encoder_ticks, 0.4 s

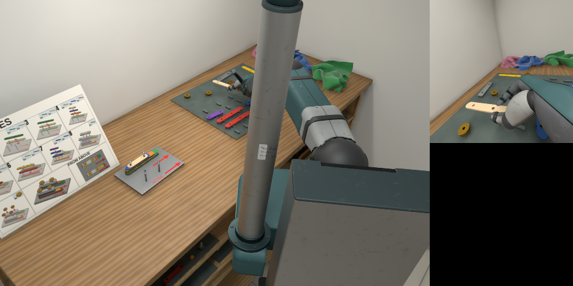R joints -16 81 52 -13 65, 850 260 73, 40 68 -61, 86 -51 0, 6, tips 15 31 124, 16 61 125, 6 44 63. Torso joints 720. Base. Camera -554 213 924, 77 6 -64, 10 -99 3
1869,2966,2638,1897,2785,6,15,31,124,16,61,125,6,44,63,720,0,0,2048

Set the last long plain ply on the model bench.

1827,2781,2975,1746,2791,0,17,49,118,19,44,119,6,44,63,720,0,0,2048
